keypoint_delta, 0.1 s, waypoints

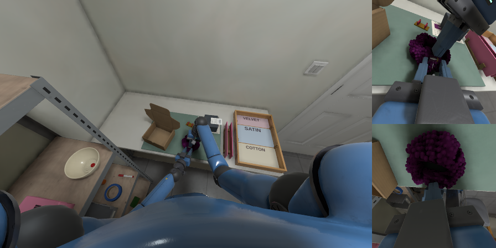R 33 816 392, -25 95 -18, 96 23 -12, 0. L 18 834 358, 37 38 85, 93 -18 -33, 32. Base. Head -7 55. Camera 896, 0 82 57, 100 0 0

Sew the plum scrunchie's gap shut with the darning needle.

R501497505 L501501500499499500498499499 B500500500 E504500
